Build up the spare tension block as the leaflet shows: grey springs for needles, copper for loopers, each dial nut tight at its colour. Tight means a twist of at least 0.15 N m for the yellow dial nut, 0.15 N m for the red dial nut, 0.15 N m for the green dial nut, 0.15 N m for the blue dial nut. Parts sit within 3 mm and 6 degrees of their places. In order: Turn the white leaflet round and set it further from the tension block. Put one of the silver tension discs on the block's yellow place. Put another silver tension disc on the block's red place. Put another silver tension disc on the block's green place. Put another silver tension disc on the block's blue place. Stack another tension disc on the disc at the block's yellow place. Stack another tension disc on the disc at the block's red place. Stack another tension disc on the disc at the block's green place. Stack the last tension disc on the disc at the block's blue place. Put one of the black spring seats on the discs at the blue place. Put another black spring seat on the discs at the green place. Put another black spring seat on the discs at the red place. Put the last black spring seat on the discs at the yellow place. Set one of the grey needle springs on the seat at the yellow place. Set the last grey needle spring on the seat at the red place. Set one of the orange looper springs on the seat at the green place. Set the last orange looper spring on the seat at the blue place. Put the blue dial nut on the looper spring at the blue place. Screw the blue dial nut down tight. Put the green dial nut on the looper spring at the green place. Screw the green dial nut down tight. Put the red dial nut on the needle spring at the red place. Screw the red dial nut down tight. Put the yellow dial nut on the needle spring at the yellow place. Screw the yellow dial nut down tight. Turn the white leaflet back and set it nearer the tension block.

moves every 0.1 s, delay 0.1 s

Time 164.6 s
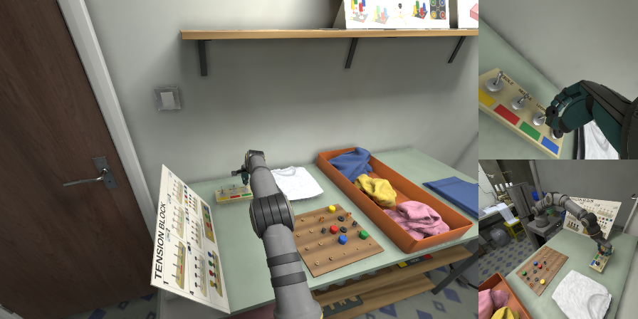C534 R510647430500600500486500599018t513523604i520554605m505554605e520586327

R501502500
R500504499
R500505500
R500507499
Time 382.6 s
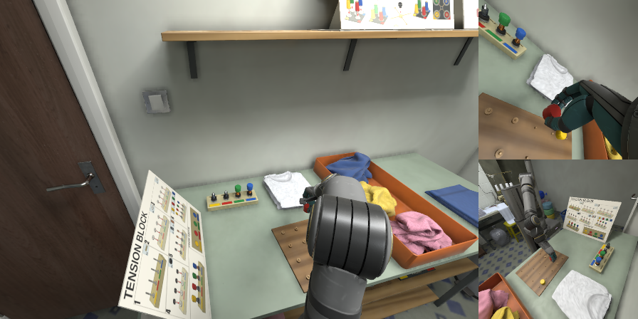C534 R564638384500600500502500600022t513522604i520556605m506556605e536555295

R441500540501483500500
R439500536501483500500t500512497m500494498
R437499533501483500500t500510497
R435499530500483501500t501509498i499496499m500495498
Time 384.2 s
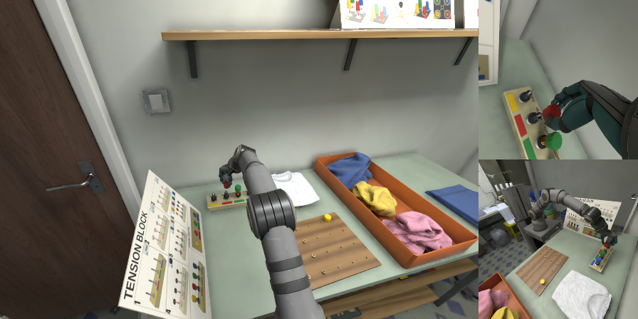C534 R488639417501600500440501580021t513522604i520556605m506556605e517578322

R500504500
hold
hold
hold
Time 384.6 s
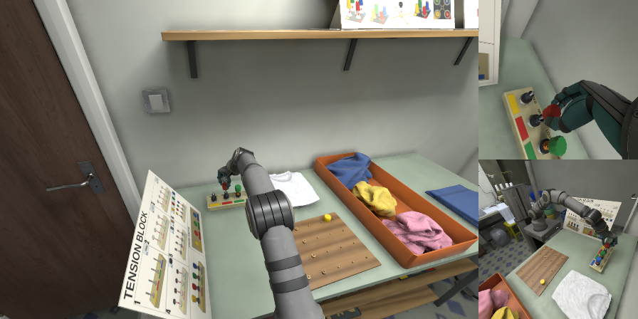C534 R487641417500600500439500580021t513522604i520556605m506556605e517579322

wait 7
R502501499
R502503499
R502504499
R501505499
R501505499
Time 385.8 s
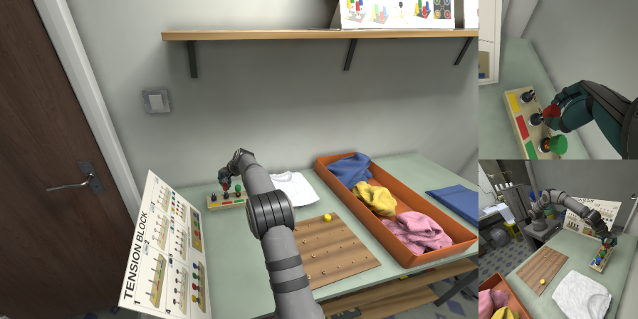C534 R488642417500600500440500580021t513522604i520556605m506556605e517578322

R500505499
R500504500
R500503500
hold
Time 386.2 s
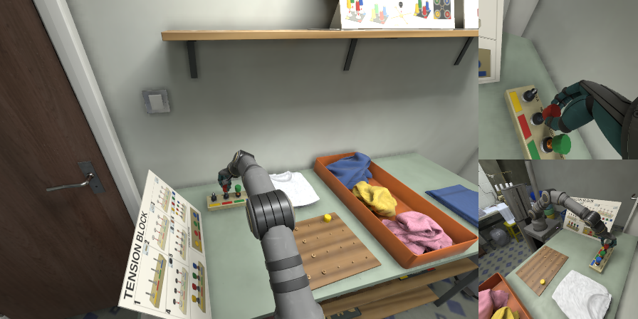C534 R488644417500600500439500580021t513522604i520556605m506556605e517579322

R501501501
hold
R501501501
Ri499494498
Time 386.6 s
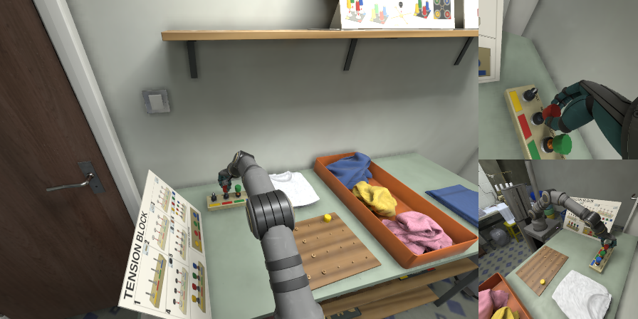C534 R488645417500600500439500580021t513522604i520556605m506556605e517579322

R500502500
R500502500
R500503500t501508498i499497499m500495498
R501503500
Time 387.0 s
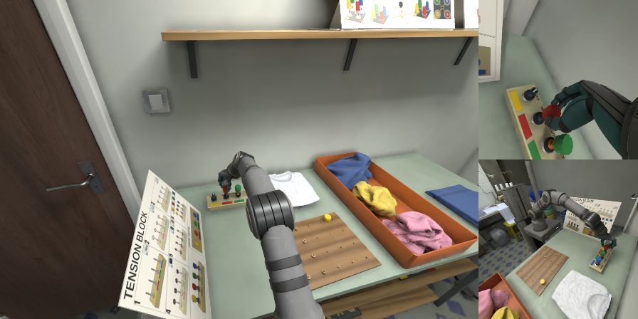C534 R488645417500600500439500580021t513522604i520555605m506556605e517579323

R501503500i499496499
R501502500500502500500t501509498m500496499
R501501499500505500500
R500500499500511500500
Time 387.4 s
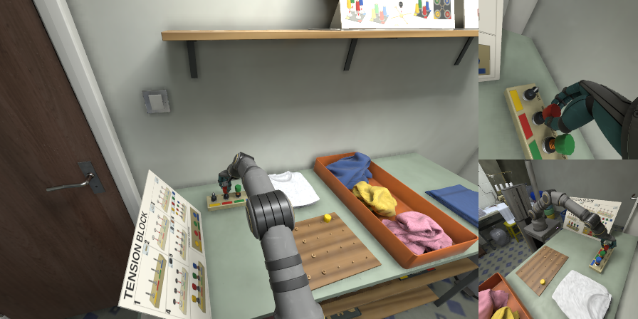C534 R488646417500600500440500580022t513522604i520556605m506556605e517579323

R500500499500518500500
R501501499499528500500t501510498i499495499m499494498
R501501499499536500500t501511498
R501501500500541500500t502512497i499494498m499493497
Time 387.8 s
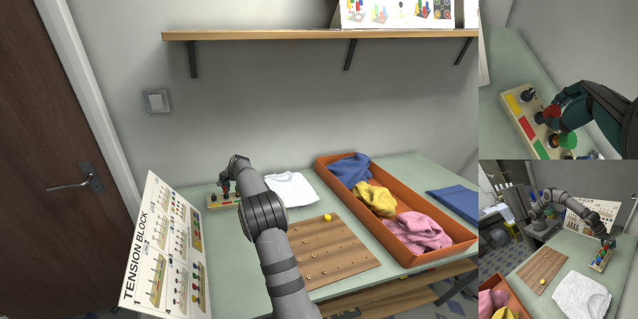C534 R488646417500600500459500591021t513522604i520556605m505556605e513578320

R500501500500543500500
R500500500501544500500t501511497e453521485
R500500500501544500500m500493498
R500499500501545499500
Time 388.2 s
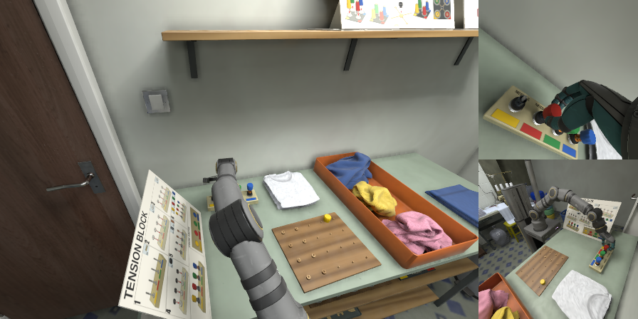C534 R488646417499600499506501600021t513523604i520556605m505556605e500580316

R500500500500546499500
R500499500500548499500
R500500500501547500500t500510497i499495499m500494498
R500500499501535499500t500511497i499494499
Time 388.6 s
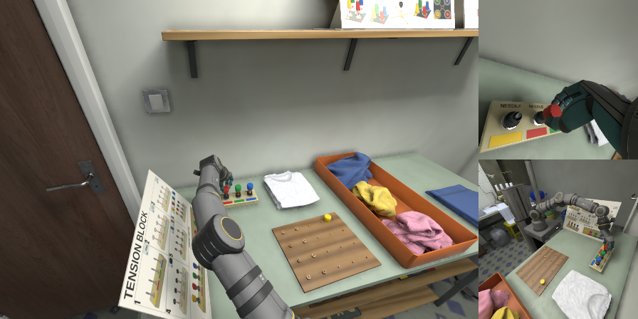C534 R488646417500600499555501584021t513522604i520556605m505556605e491592316

Rt501512497
hold
Rt501508498i499496499m500495498
Rt501509498i499495499m500494498
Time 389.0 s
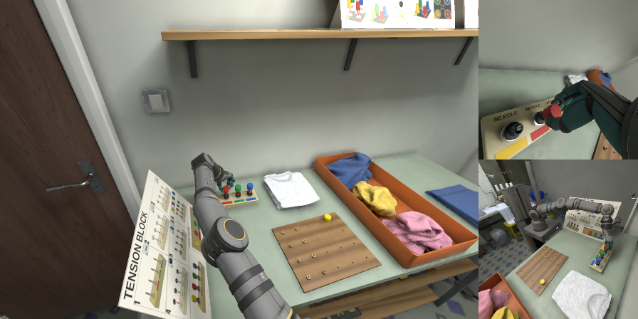C534 R488646417500600500573499568021t512522604i520556605m505556605e493601322

Rt501510498i499494499
Rt501505499i500497499m500497499
R501499500t499500500i500500499m500499500
R501498500500490501500t500499500i500501500m500501500
R501498500500473501500t500498500i500502500m500502500
R501498500500457500500t500498500m500502500
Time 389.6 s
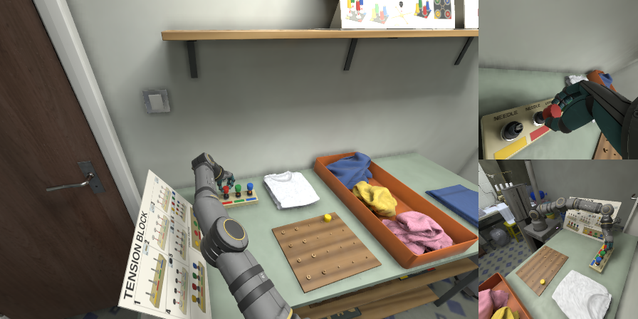C534 R488646417500600500570500572024t512520604i520558605m505557606e493600321

R501499499500445500500i500502500m500502500
R501501499500439500500i500501500
R501501499500436500500
R500499499501435500500e557469515
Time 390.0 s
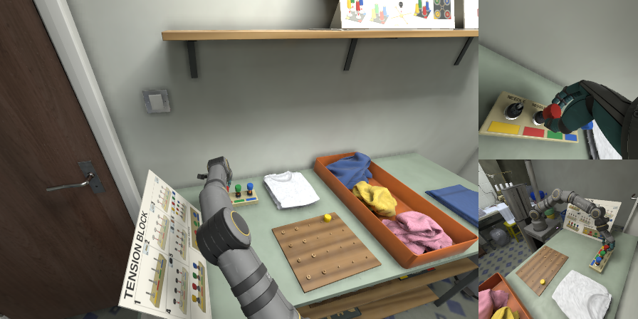C534 R488647417500600498516502599028t512519604i520559605m505560606e494585315

R500497500501434500500
R500495501502434501500
R501495502501434502500
R502495502501439502500m500500499
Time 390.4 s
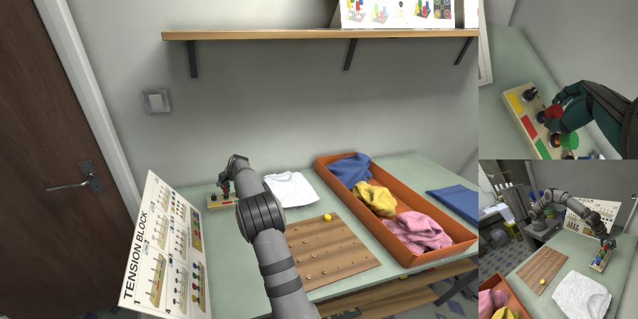C534 R487647416502600499446502584028t512519604i520560605m505560606e512578320

R503496502500457502500
R503498501500476502500
hold
hold
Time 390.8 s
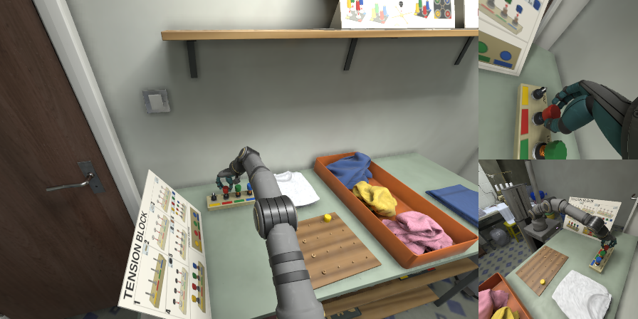C534 R488646417501600500414501550028t512519605i520560605m505560605e522589329

hold
Rt500501500
Rt500505500i500496500m500496500
R501499500500498500500
Rt500502500i500496500m500496500
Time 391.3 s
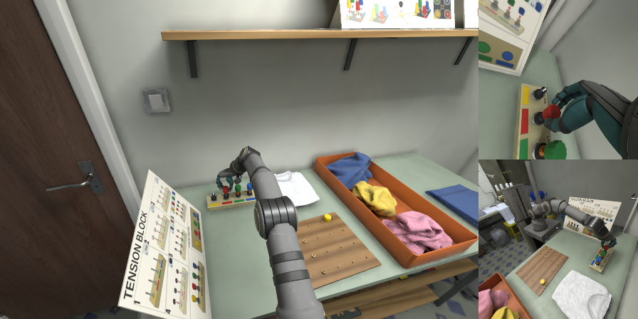C534 R488646417500600500413500549026t513520605i520559605m505559605e522590330

R501500500500497500500t500499500
R501500500500497500500t501507498
R501500500500500500500t501514497i499496499m500496499
R500500500500518500500t501518495i498493498m500493497
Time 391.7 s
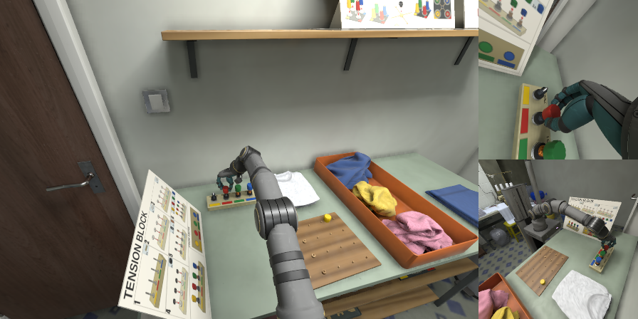C534 R488646417500600500412500547023t513521605i521556605m505557605e523591330

R500500500500538500500t501516495
R500499500500554500500t501517495i499492498m500493497
R500500499500561500500m500493498e458467466
R501500500500564500500
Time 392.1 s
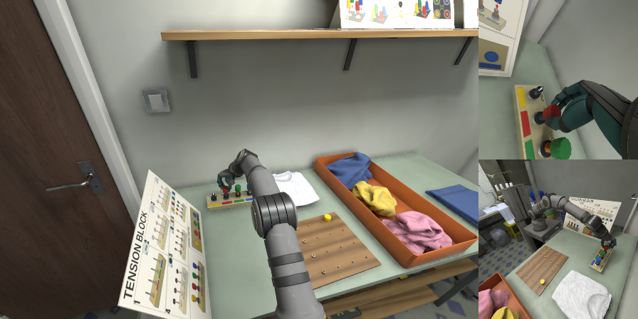C534 R488646417501600499430501572021t513523604i520556605m505556605e519582325

R501500500501564500500
R501500500501565500500
R501499500502565499500
R500498501502565499500
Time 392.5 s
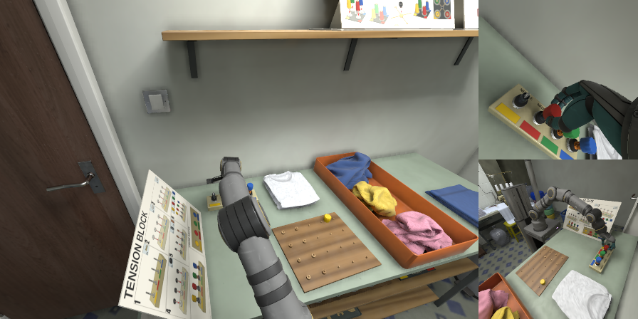C534 R488646417500600498485502599020t512523604i521556605m506557605e502580316

R500498501501564499500
R500499500501552499500
R501499499501532498500
R501499499
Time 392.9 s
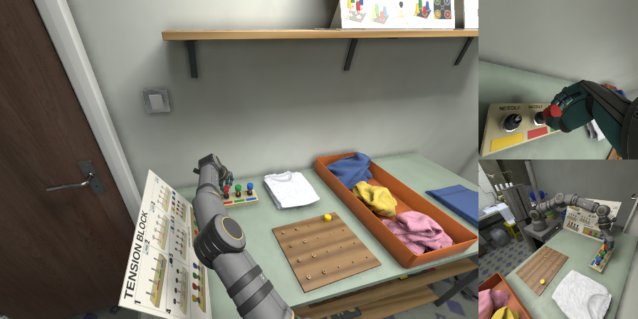C534 R488646417499600499560502580020t512523604i521555605m506556605e492595318

hold
hold
hold
Rt502511497i499495499m500494498
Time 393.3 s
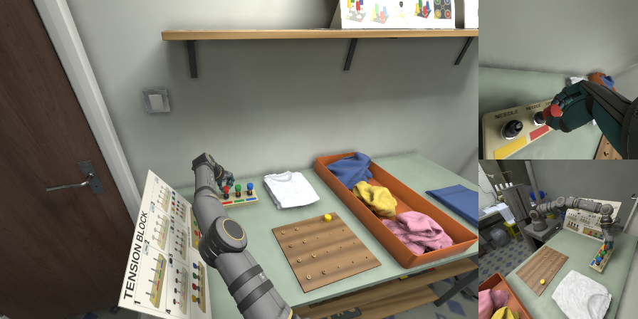C534 R488646417500600500569500572020t512523604i521556605m506557605e493599320

R501499500500496500500t501503499i500498499m500498499
R501499500500479501500t500499500i500501500m500501500
R501499500500460501500t500499500i500501500m500502500
R501500499500445500500t499499500i500502500m500502500
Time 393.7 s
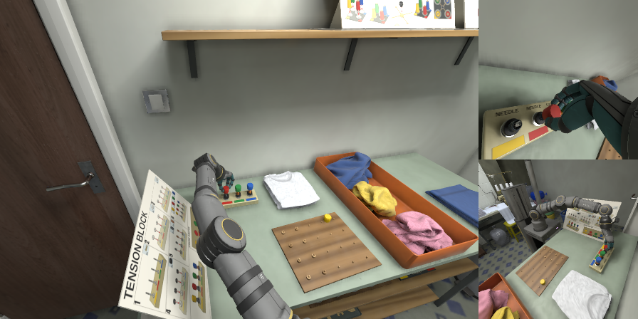C534 R488646417500600500561501579024t513521605i521556605m506557605e492597319

R501501499500438500500t499499500i500503500m500503500
R501501499501437500500t499498500i500503500m500502500
R500499500501436500500e556469514
R500497500502436501500t500499500
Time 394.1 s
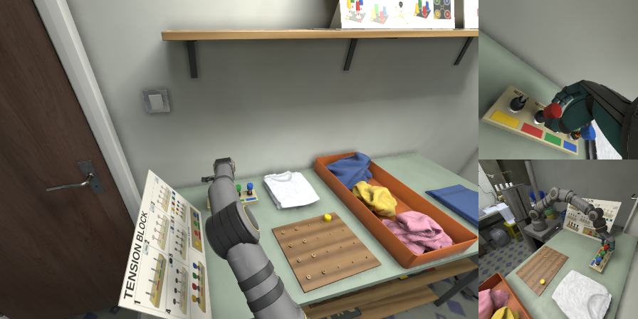C534 R488647417500600498497502600028t512519605i521560605m506560605e499582315

R500496501501436501500i499500500
R500495502501436502500t501500500
R501496502501439502500
R502496501501455502500
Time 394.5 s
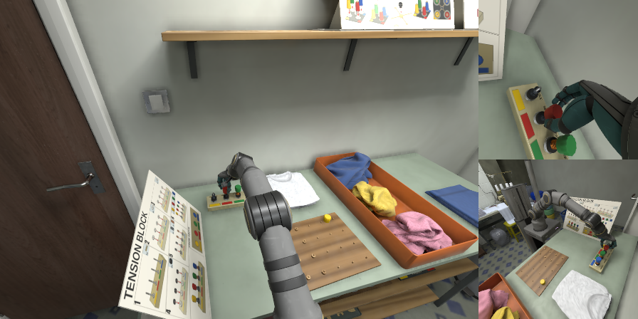C534 R487647417502600499432502573029t512519605i520560605m506560605e516580323

R503498500500475502500
hold
hold
hold
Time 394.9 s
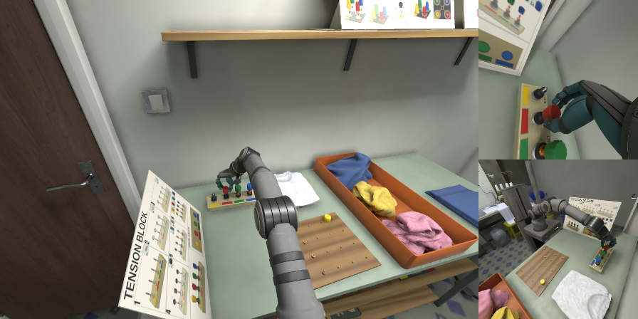C534 R488646417501600500413500550029t513519605i520560605m506560605e522589329

hold
R501499500500499500500t500506500i500495500m500495500
R501499500500498500500
R500499500500497500500t500505500i500495500m500495500
Rt500503499i500498499m500498499
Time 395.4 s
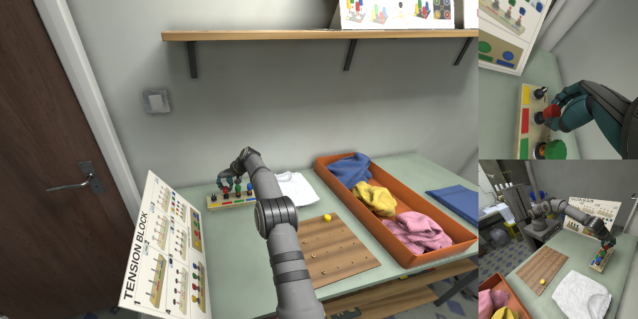C534 R488646417500600500413500549023t513521605i520557606m506558606e523590330

R500500500500497500500t501510497i499496498m499496498
R501500500500500500500t501516495i499493498m499493497
R500499501500517500500t501517495
R500499501500538500500i499492498m500493497
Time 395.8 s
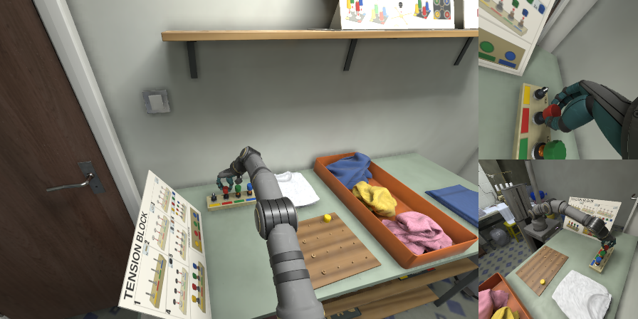C534 R488646417500600500411500546021t513523604i520556605m505557605e523591330

R500499500500554500500e471457468
R500500500500562500500i499493498
R501500500501564500500
R502500500501565500500
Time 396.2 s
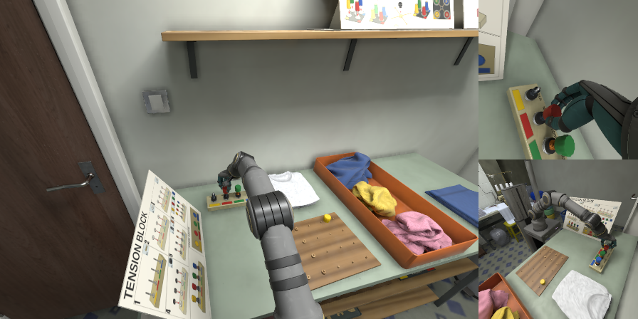C534 R488646417501600499444501583020t512523604i520555605m505557605e515580323

R502499500501565500500
R501498501501565500500
R501498501502565499500
R500498501502564498500
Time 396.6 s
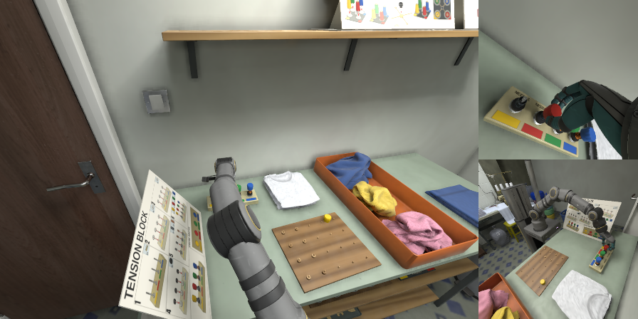C534 R488646417499600498513502599020t513524604i521556605m505557605e497583315

R500498500502552498500
R501499499501532498500
hold
hold
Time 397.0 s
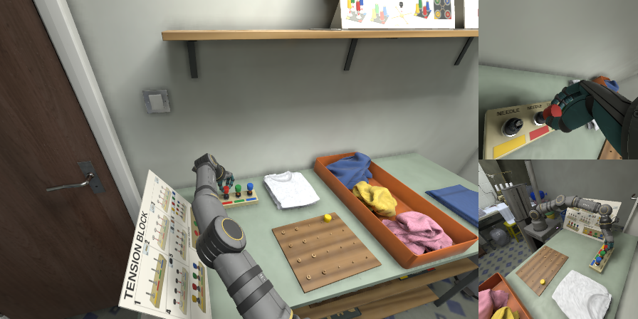C534 R488646417500600500567501574020t512523604i521556605m505557605e492598319

R501499499500501500500
hold
hold
R501499500500499500500t502511497i499495499m500495499
R501499500500495500500t500503500i500498500m500498500
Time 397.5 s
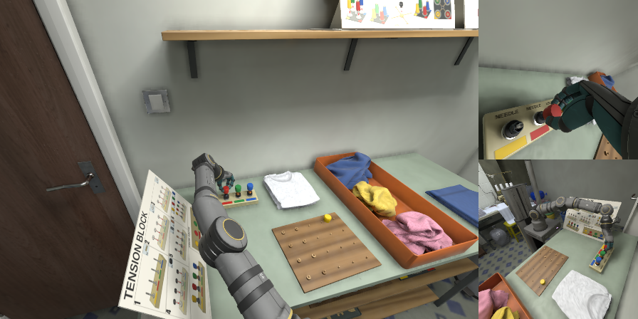C534 R488646417500600500570500572020t512523604i521556605m505557605e493599320

R502499500500479500500t500499500i500501500m500501500
R502499500500460500500t500499500i500501500
R501500499500445500500t500499500i500502500m500502500e507452480
R502501499500438500500t499499500i500503500m500503500
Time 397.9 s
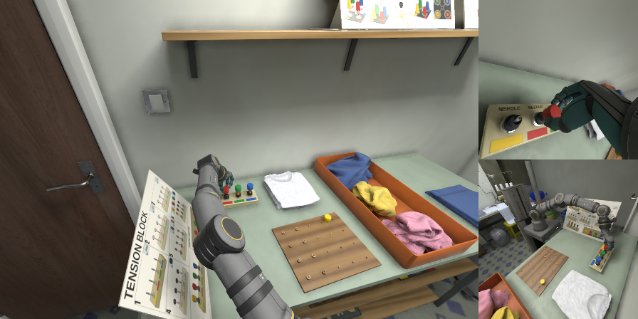C534 R488646417500600499548501588025t513520605i521557605m505558605e491594317

R501501499500437500500i500502500m500501500
R501499500501436500500
R499497500501436501500t500499500
R500495501502436501500
